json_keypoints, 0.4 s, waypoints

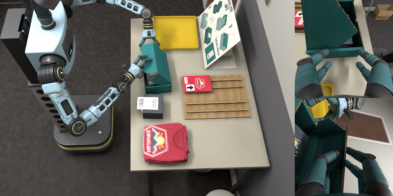R 513 -17 995, 69 72 4, -17 10 98, 0, tips 19 -4 129, 19 9 130, -19 6 130, -19 -8 131. L 524 129 875, 2 -71 -71, -100 -1 -2, 65, tips 19 40 131, 19 -41 131, -19 -40 131, -19 40 131. Base. Camera 505 -997 2328, 0 48 -87, 100 -3 -2
{"right": {"points": [429.5, -103.5, 990.0, 514.4, -18.2, 985.2, 511.0, -16.1, 1004.9], "thumb": [18.7, -3.9, 128.8], "index": [18.6, 9.4, 129.8], "middle": [-18.6, 5.7, 130.1], "ring": [-18.6, -7.7, 131.1]}, "left": {"points": [521.8, 214.5, 959.9, 481.7, 128.8, 874.6, 566.9, 130.1, 875.9], "thumb": [18.7, 39.9, 131.2], "index": [18.6, -41.5, 130.7], "middle": [-18.6, -40.0, 131.1], "ring": [-18.6, 40.1, 131.1]}, "base": [0.0, 0.0, 0.000]}

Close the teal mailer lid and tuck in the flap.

{"right": {"points": [438.3, -99.7, 956.5, 525.2, -17.8, 972.1, 516.5, -14.4, 989.8], "thumb": [18.6, 5.3, 124.2], "index": [18.6, -13.8, 116.8], "middle": [-18.6, -14.4, 118.3], "ring": [-18.6, 18.1, 116.2]}, "left": {"points": [523.2, 213.7, 956.5, 482.4, 128.6, 871.3, 565.9, 129.6, 871.3], "thumb": [18.7, 40.2, 131.2], "index": [18.6, -40.0, 131.4], "middle": [-18.6, -40.6, 131.0], "ring": [-18.6, 40.3, 131.1]}, "base": [0.0, -0.1, 0.000]}
